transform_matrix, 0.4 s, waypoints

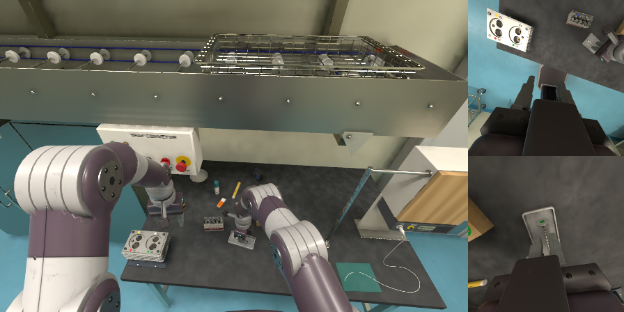R 502 -90 35, -1 0 -100, -90 43 1, 17. L 419 159 345, 1 0 -100, 0 -100 0, 46. Base. Camera 28 -7 959, 75 -7 -66, -9 -100 0
right matrix: -0.431 -0.902 -0.013 0.502 -0.903 0.431 0.001 -0.090 0.005 0.013 -1.000 0.035; gripper: 0.017
left matrix: 1.000 -0.001 0.005 0.419 -0.001 -1.000 -0.004 0.159 0.005 0.004 -1.000 0.345; gripper: 0.046
base: 0.000 0.000 0.000

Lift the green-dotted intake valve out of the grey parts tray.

right matrix: -0.425 -0.905 -0.011 0.502 -0.905 0.425 0.004 -0.090 0.001 0.012 -1.000 0.021
left matrix: 1.000 0.000 -0.001 0.420 0.000 -1.000 0.000 0.159 -0.001 0.000 -1.000 0.345
base: 0.001 0.000 0.000
